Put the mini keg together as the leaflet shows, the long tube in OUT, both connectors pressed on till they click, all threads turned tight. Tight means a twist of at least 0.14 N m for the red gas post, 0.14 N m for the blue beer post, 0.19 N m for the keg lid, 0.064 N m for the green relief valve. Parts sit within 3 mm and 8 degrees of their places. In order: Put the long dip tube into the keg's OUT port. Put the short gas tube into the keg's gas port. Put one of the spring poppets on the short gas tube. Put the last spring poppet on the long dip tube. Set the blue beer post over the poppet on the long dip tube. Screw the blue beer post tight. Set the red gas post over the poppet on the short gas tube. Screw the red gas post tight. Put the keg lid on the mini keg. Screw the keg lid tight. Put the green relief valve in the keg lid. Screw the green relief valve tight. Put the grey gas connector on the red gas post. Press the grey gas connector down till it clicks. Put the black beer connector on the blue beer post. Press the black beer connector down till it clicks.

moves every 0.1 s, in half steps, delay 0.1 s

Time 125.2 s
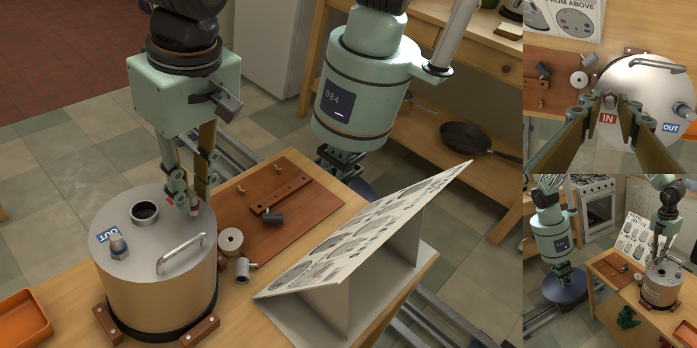C545 R480617359500600501434500425029e533466441

R500500500500418500500
R500502500500418500500
R500500500500440500500
R500498500500474500500
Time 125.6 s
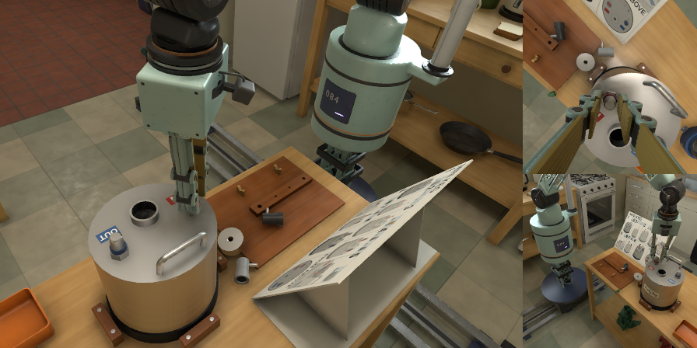C545 R480617359500600500491500400029e533466441

hold
hold
R498500500500500500471
hold
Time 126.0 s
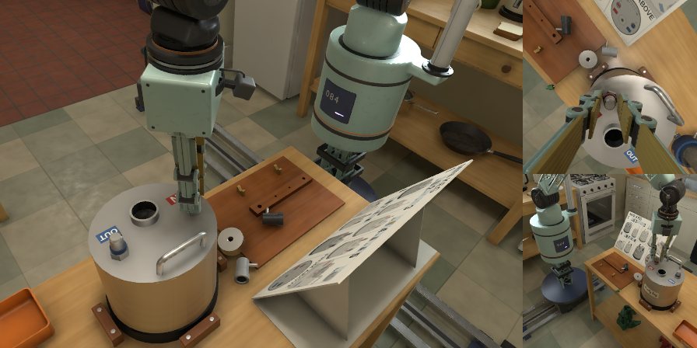C545 R480617359500600500494500400029e533466441

R500500500
hold
hold
hold
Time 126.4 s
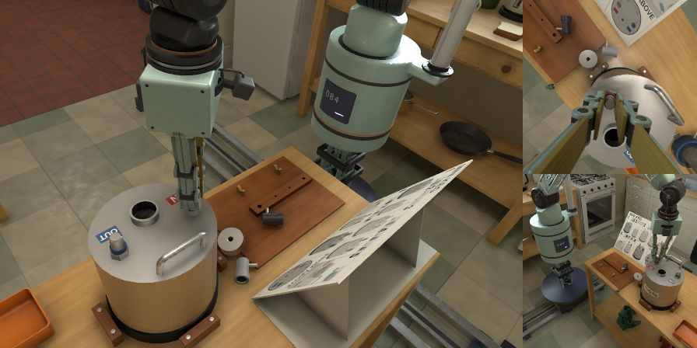C545 R480617359500600500494500400018e533466441

hold
R500500500500522500500
R500500500500556500500
R500500500500576500500
R502500500500582500500
